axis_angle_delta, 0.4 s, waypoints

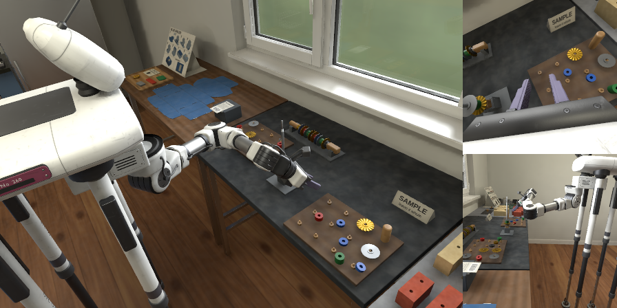R 712 -193 158, 70 -11 -71, -15 -99 0, 38. Base. Camera 167 -838 902, 31 75 -58, 88 -47 -13

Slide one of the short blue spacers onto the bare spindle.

position: 3.5 -8.5 0.4; rotation: 0.03 -0.04 -1.00 4.2
base: 0.0 0.0 0.0
